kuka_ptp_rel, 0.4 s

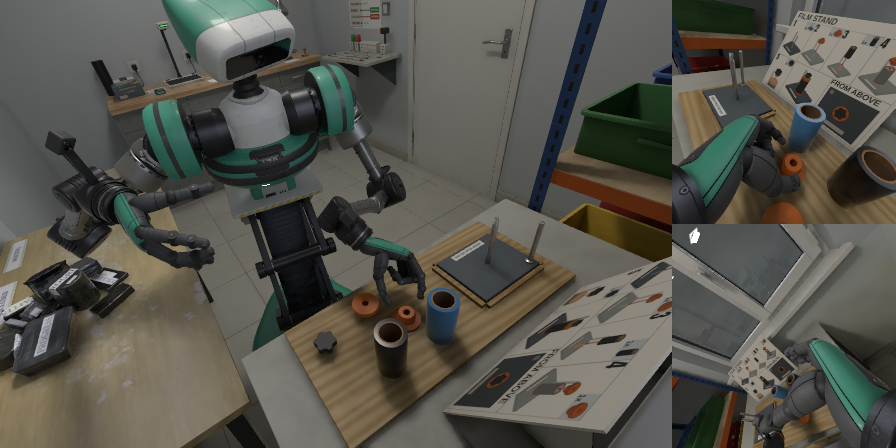R joints 21 60 8 133 -97 49 -85, 470 -148 343, 17 98 -12, 95 -19 -24, 96, tips 15 -12 123, 21 106 124, 4 106 125, -13 107 122, -28 104 102. L joints 28 21 -41 118 -25 -102 125, 536 147 68, 69 -15 -71, -22 -98 0, 33, tips 15 -13 124, 16 -80 125, 6 -43 75, -10 -40 66, -21 -39 60. Torso joints 228. Camera 909 -77 591, -77 22 -60, 36 92 -13

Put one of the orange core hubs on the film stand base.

R: PTP_REL {A1 0.01, A2 0.02, A3 0.06, A4 0.04, A5 0.02, A6 0.02, A7 0.04}
L: PTP_REL {A1 -0.23, A2 -0.84, A3 -0.89, A4 -4.47, A5 -0.74, A6 3.47, A7 2.27}
L: GRIP(33.7)
